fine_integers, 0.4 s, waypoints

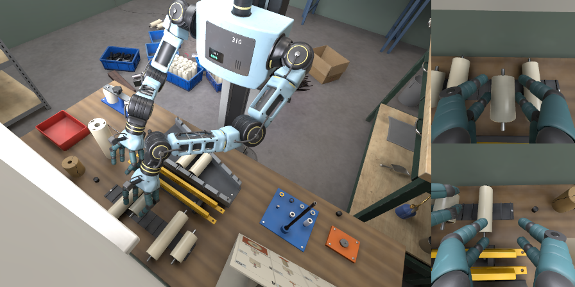R 590 -97 878, 57 0 -82, 0 -100 0, 49, tips 19 -33 131, 19 32 131, -19 33 132, -19 -33 131. L 663 37 860, 57 0 -82, 1 -100 1, 49, tips 19 32 131, 19 -33 131, -19 -28 135, -19 28 135. Base. Camera 767 350 1555, -53 -29 -80, -56 83 7
59035,-9658,87802,-29952,57,-9392,4861,1858,-3270,13127,1857,3211,13129,-1857,3262,13163,-1857,-3281,13133,66323,3720,85991,29920,132,9462,4872,1857,3221,13126,1857,-3271,13118,-1857,-2791,13519,-1857,2779,13550,0,0,0

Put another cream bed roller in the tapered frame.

66915,-4645,85533,-29957,28,-9442,4932,1858,-3282,13128,1857,3220,13134,-1857,3270,13157,-1857,-3285,13159,57441,10454,87741,29953,124,9411,4894,1857,3294,13050,1857,-3304,13122,-1857,-1836,13371,-1857,1922,13434,-11,21,0
